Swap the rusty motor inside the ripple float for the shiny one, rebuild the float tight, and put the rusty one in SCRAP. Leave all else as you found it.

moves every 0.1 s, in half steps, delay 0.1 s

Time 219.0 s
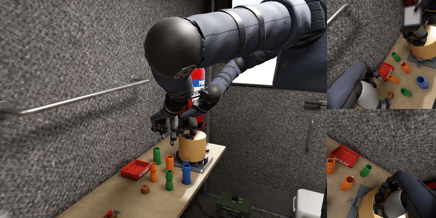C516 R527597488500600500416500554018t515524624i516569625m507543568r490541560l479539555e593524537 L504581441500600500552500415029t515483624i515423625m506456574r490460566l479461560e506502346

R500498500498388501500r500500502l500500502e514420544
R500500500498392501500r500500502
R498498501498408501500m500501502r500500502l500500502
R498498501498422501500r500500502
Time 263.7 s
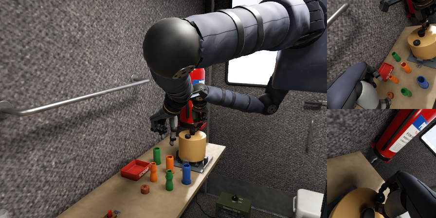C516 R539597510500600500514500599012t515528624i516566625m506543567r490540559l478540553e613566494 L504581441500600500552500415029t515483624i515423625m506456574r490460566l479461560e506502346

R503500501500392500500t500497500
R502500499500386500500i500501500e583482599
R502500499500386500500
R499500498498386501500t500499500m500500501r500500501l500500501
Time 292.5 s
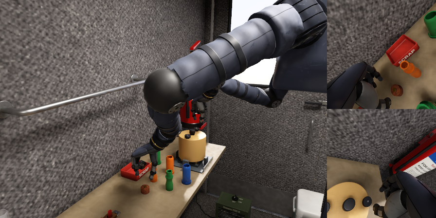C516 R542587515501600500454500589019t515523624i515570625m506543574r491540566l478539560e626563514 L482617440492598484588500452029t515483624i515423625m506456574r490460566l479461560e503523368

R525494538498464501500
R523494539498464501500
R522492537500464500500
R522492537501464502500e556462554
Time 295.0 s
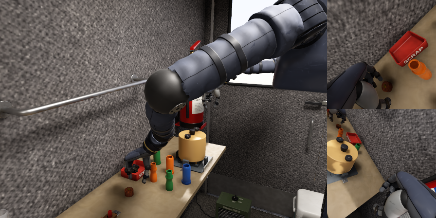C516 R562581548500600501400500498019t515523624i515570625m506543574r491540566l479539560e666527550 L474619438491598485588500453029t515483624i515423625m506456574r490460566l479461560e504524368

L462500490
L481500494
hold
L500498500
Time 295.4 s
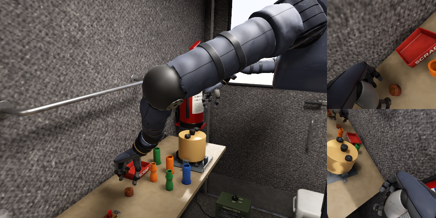C516 R562581548500600501400500498019t515523624i515570625m506543574r491540566l479539560e666527550 L467619436491598485588500453029t515483624i515423625m506456574r490460566l479461560e503522369

hold
L500502500
L503520501
L503536501
L503542501
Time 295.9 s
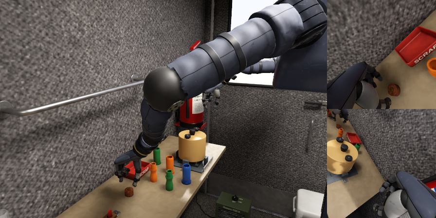C516 R562581548500600501400500498019t515523624i515570625m506543574r491540566l479539560e666527550 L468622437491598485588500453029t515483624i515423625m506456574r490460566l479461560e503523369

L500540500500502500500
L500530500
L500520500
hold
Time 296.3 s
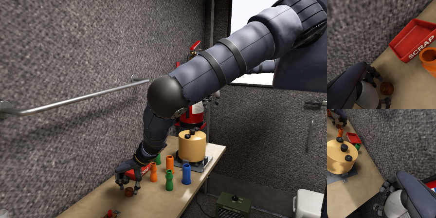C516 R562581548500600501400500498019t515523624i515570625m506543574r491540566l479539560e666527550 L468629437491598485588500452029t515483624i515423625m506456574r490460566l479461560e505528372

L500502500
hold
Lt500492500i500508500
Lt500498500i500502500
Lt501492499i501508499m500500499r500500499l500500499
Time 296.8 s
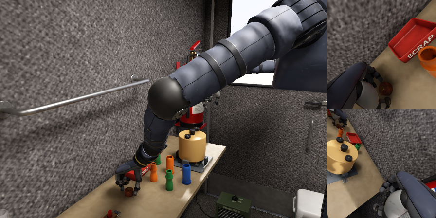C516 R562581548500600501400500498019t515523624i515570625m506543574r491540566l479539560e666527550 L468630437491598485588500452023t515480624i515427625m506456574r490460566l479461560e505529373

Lt500496500i500505500m500500501r500499500l500499500
Lm500500501r500500501l500499500
Lt500501500i500503500m500500501r500500501l500500501
Lt501496499i501505499m500500499r500500499l500500499
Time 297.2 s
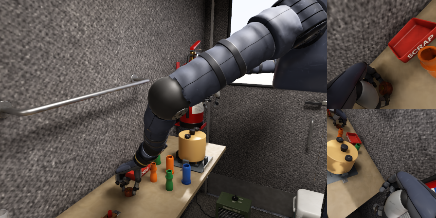C516 R562581548500600501400500498019t515523624i515570625m506543574r491540566l479539560e666527550 L468630437491598485588500452018t515476624i515431626m506457575r490460566l479460560e505529373

Lt501489498i502511497m500500497r500500497l500500497
Lt501483496i502515496l501500497
Lm500500497r500500497l501499497
L500500500t501484496i502516496m500500497r500500497
L500502500m500500497r500500497l500500498
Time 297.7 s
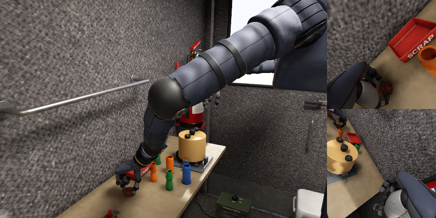C516 R562581548500600501400500498019t515523624i515570625m506543574r491540566l479539560e666527550 L468630437491598485588500452015t515475624i516433625m506457571r490460563l479460556e505529373

Lm500500497r500500497l500500498
Lm500500497r500500497l500500498
L500504500
Lm500500497r500499497l500499498
hold
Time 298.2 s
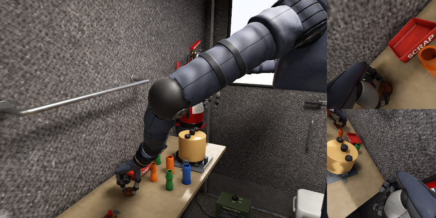C516 R562581548500600501400500498019t515523624i515570625m506543574r491540566l479539560e666527550 L467630437491598485588500452015t515475624i516433625m506457567r490460559l479460553e505529373

hold
L502492499t502484496m500499498r499499499l500499499
L502478499
L498460501e489472487
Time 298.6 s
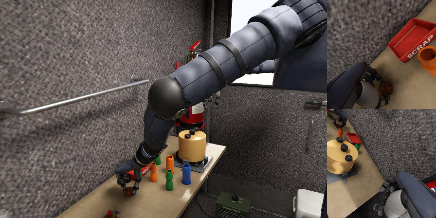C516 R562581548500600501400500498019t515523624i515570625m506543574r491540566l479539560e666527550 L468629437491598485588500452015t515475624i516433625m506456564r490459557l478458552e505529373

L499444503m500499499r500498499e486464484
L500424506e485458478
L501414515500502500500e487458477
L501430527500514500500e488464490
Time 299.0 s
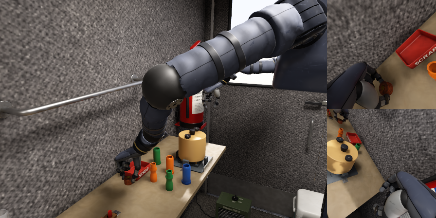C516 R562581548500600501400500498019t515523624i515570625m506543574r491540566l479539560e666527550 L468615438491598485588501452016t515475624i516433625m506455563r490457556l478458551e502522369

L504460535499526498500e490474502
L504482541499534498500e491484512
L502492546500538500500e492490518
L504496552500538500500e491490522
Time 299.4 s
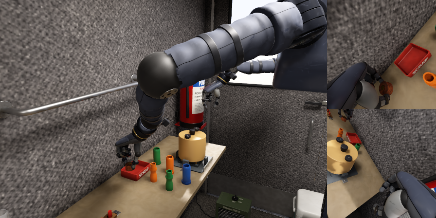C516 R562581548500600501400500498019t515523624i515570625m506543574r491540566l479539560e666527550 L468608446489598486576500436016t515475624i516433625m506455563r490457556l478458551e500516368

L505498554502538499500e490494531
L503498554502538499500e491492533
L505500554500538500500e490490538
L505498554501538502500e489484545
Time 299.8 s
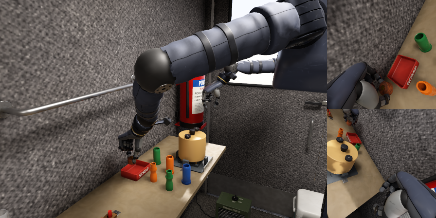C516 R562581548500600501400500498019t515523624i515570625m506543574r491540566l479539560e666527550 L469607457486599491555500416016t515475624i516433625m506455563r490457556l478458551e498514375

L505500554500538500500
L504502552500538500500
L505506547500536500500
L504520539502530499500
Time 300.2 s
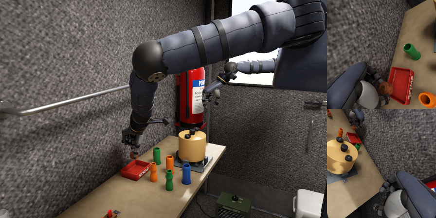C516 R562581548500600501400500498019t515523624i515570625m506543574r491540566l479539560e666527550 L470608469483598495529500404016t515475624i516433625m506455563r490457556l478458551e496510386

L502534533502522499500
L501546519
L501544508
L502530499500500500500
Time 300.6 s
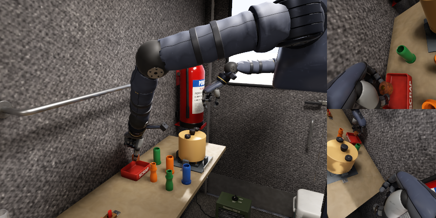C516 R562581548500600501400500498019t515523624i515570625m506543574r491540566l479539560e666527550 L470616475483599498516500401016t515475624i516433625m506455563r490457556l478458551e496510399

hold
R502498499
hold
L500502500t503484496i501515495
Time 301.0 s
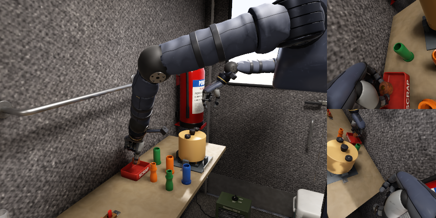C516 R562581548500600501400500498019t515523624i515570625m506543574r491540566l479539560e666527550 L470618475483598498516501401016t515475624i516433625m506455563r490457556l478458551e497513400

L495518498
L492534496
L493542498
L498540501
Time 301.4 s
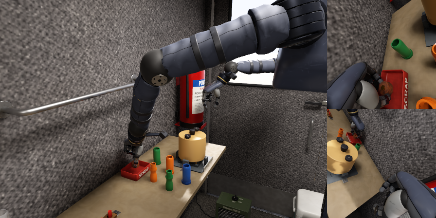C516 R562581548500600501400500498019t515523624i515570625m506543574r491540566l479539560e666526550 L469623475483599498516501401016t517475624i515433625m506455563r490457556l478458551e498515402

L500530500
L500520500t500487497i502511497
L500508500t500496499i501504499
Lt500501500i500499500
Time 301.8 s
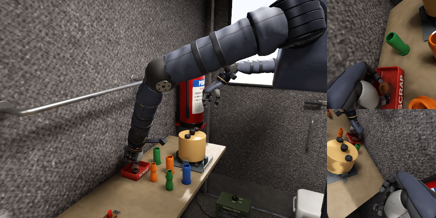C516 R562581548500600501400500498019t515523624i515570625m506543574r491540566l479539560e666526550 L469629475483598498516501401016t517475624i515433625m506455563r490457556l478458551e501520406

Lt501502500i500498500
Lt501503500i500497500
Lt500504500i500497500
Lt499504500i500495500m500501505r500502503l500502503
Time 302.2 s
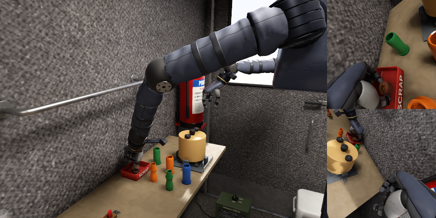C516 R562581548500600501400500498019t515523624i515570625m506543574r491540566l479539560e666526550 L469629475483598498516501401021t518478624i515430625m506455563r490457556l478458551e501520406

Lt498503500m500502507r500501503l500501503
Lm500502507r500502506l500501504
Lm500500506r500501503
Lm500500505r500500502l501502504
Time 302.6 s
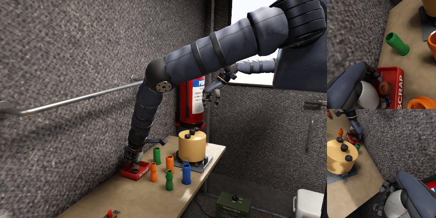C516 R562581548500600501400500498019t515523624i515570625m506543574r491540566l479539560e666526550 L469629475483598498516501401025t516481624i515425625m506457570r490459561l478459555e501520406

Li500499500r500500502
Lt499500500l501501503
Lr500500502
L500498500r500500502
Lr500500502
